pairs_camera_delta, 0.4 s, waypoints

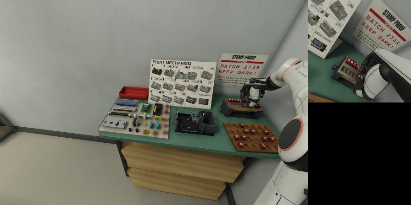R 529 8 727, 0 80 60, 18 -59 78, 8, tips 24 46 155, 25 88 157, 9 61 103, -14 58 87, -30 56 80. Base. Camera 535, 0 -80 -60

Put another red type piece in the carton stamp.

position x=-25 y=+43 z=-39 rotation rx=+0.0 ry=-0.2 rz=-0.3 grip=+1 thumb thumb_x=+0 thumb_y=+0 thumb_z=+0 index index_x=+0 index_y=-1 index_z=+0 middle middle_x=+0 middle_y=+1 middle_z=+2 ring ring_x=+0 ring_y=+0 ring_z=+5 little little_x=+0 little_y=+0 little_z=+5 | base forward=+0 left=+0 turn_left=+0.1
